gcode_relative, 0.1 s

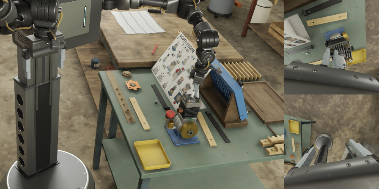R 477 -352 1391, 0 0 -100, 0 -100 0, 110. L 558 440 1048, 0 0 -100, 54 -84 0, 12. Base. Camera 1392 -956 2086, -52 63 -57, 69 71 15

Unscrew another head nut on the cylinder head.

T2 G91 G1 X0.0 Y0.0 Z0.0 A0.0 B0.0 C0.4 S26.9
